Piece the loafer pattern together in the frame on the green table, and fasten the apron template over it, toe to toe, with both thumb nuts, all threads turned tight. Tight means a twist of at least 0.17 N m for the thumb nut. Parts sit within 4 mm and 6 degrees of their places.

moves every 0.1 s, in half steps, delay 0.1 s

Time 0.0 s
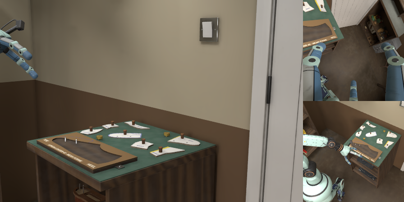C511 R415531490564573476479487403142t500418647i571541647m429541647e292458509

hold
B501498499
B504494495
B507488491
B511482487
B514476483
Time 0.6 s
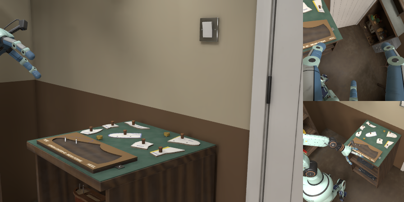C511 R419531488564573475477487404142t500418647i571541647m429541647e295458510

B516472479
B518469477
B519467476
B520465475
B520464474
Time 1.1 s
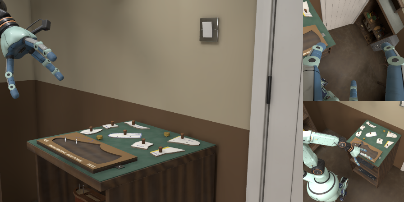C511 R438531478561573469468487406142t500418647i571541647m429541647e319458511

B520466474
B519468476
B517471479
B515474481
B512479484
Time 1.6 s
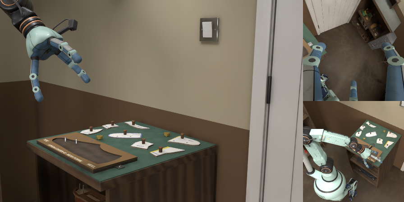C511 R454531469558573465461487409142t500418647i571541647m429541647e336458511

B509485489
B505491493
hold
B500499499
B501499500
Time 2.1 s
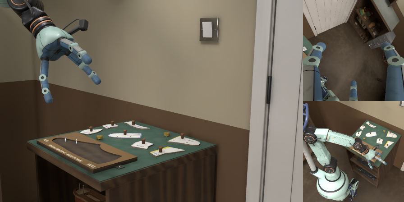C511 R460532464557573463458487410142t500418647i571541647m429541647e344458510

B502498499
B502497498
B502496497
B503495497
B503495496
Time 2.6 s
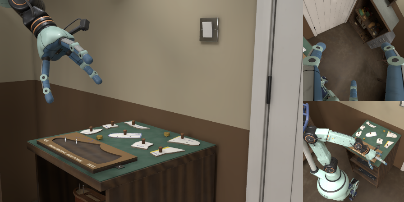C511 R461531463557573462457487411142t500418647i571541647m429541647e346458510

B503494495
B504494495
B504493495
B504493495
B505492494
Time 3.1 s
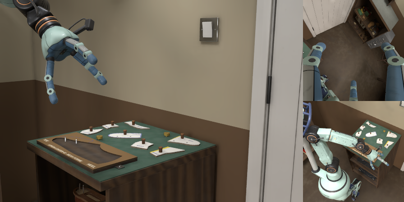C511 R465531461556573461455487411142t500418647i571541647m429541647e350458510

B505492494
B505491494
B505491494
B506491493
B506491493
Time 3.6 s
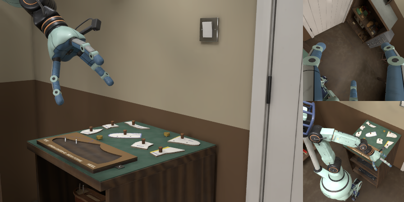C511 R469531457555573460453487413142t500418647i571541647m429541647e356458509

B506491493
B505491493
B505491493
B505491494
B505491494
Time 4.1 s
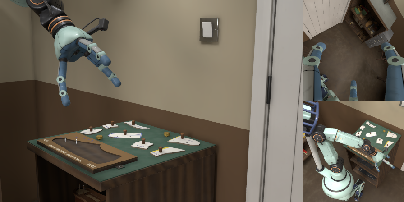C511 R473531454554573459451487414142t500418647i571541647m429541647e361458508

B505491493
B505492494
B505492494
B504493495
B504494495
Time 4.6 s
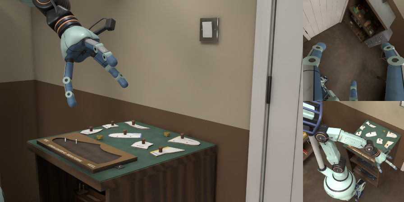C511 R478531450553573457449487415142t500418647i571541647m429541647e367458507

B504494496
B503494496
B503495496
B503496497
B502497498
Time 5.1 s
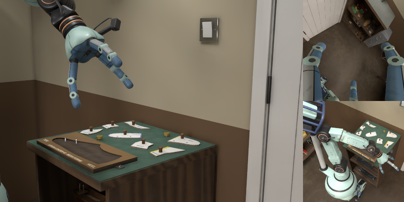C511 R480531448553573456448487416142t500418647i571541647m429541647e371458507

B501498498
hold
B500499499
hold
hold
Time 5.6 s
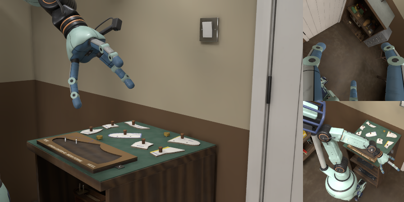C511 R481531447552573456447487416142t500418647i571541647m429541647e372458506

hold
hold
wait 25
R506502518502500500500t500512500i490494500m510494500
R514504541504500502500
R525506572506498503500t500510499i491495499m509495499
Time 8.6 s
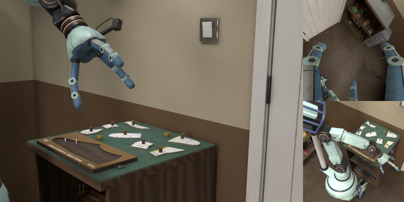C511 R481532448552573457447488416141t500421647i568539647m432539647e371457506

R534508597509496505500t500507499i491495499m509495499
R539510611511496505500t500506500i490495500m510495500
R542510619513496505500t500505500i490494500m510494500
R542512620513496507500t500506500i489494500m511494500
R542510620513496507500t500507500i490494500m510494500
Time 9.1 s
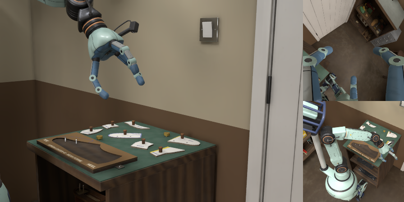C511 R490534474550578463449492414106t500436647i551530647m449530647e376456499

R542510620513496505500t500508500i490494500m510494500
R542512620513496505500t500509500i490494500m510494500
R542512619515496505500t500509500i490494500m510494500
R542512620515496507500t500509500i490494500m510494500
R542512620513496507500t500511500i490494500m510494500
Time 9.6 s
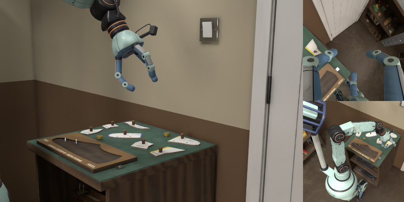C511 R502537507547584473452499412074t500449647i536521647m464521647e393457500

R542512620513496505500t500512500i489494500m511494500
R542510620515496505500t500512500i489494500m511494500
R542510618515496505500t500512500i489494500m511494500
R544512618513496505500t500512500i495497500m505497500
R544512620513494505500t500512500i496497500m504497500
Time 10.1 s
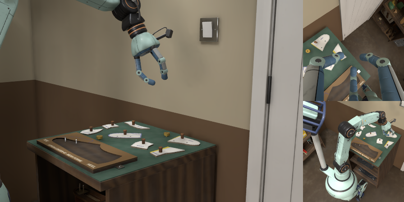C511 R513540540543589484454506411038t500467647i521512647m479512647e411464510

R542512620513494505500t500504500i498499499m502499499
R542512620515496505500t500506497i489493495m511493495
R542512617514496503500t500505500i499500500m501500500
R541510611512496503500t500508497i492495496m508495496
R535508595510496503500t500515493i483490489m517491489
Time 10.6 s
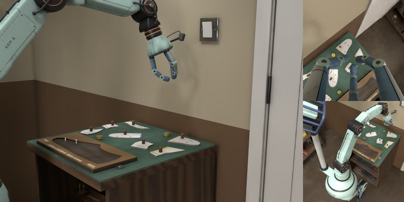C511 R524543573539592495457513411017t500479645i512507644m488507644e429479526

R530508577508498503500t500501500i499500500m501500500
R520506556508498501500t500495504i510506505m490506505
R513504535
R508502517
R503502506
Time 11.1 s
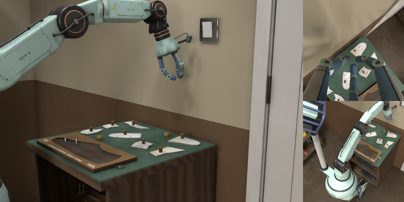C511 R531545591537593501458518411018t500482646i514508646m486508645e440497537

hold
hold
R500502500
R500512500e502514500
R500526500e502530500
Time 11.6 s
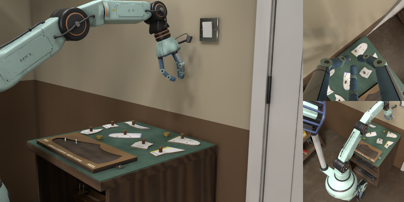C511 R531545592537593502458518411022t500481647i517509646m483510646e440497538

R500538500e502542500
R500546500e502542500
R502556500e500542500
R502556500e500540500
R500550500e500540500
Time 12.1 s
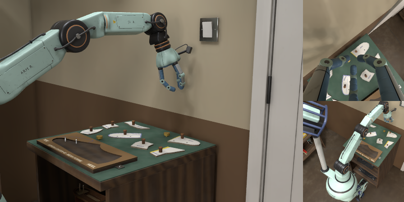C511 R531557592537593502458518411022t500481647i517509646m483510646e440508538

R500546502e500540500
R500542502e502540500
R500546500500500502500e502540500
R500542500e502536500
R500538500e500532500
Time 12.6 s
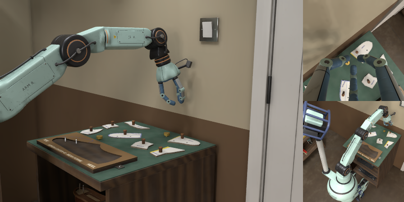C511 R532572593536593502458518411022t500481647i517509646m483510646e440521538

R500538500e498530500
R500538500e498530500
R500532500e498528498
R500532498e498528498
R500526498e498526498
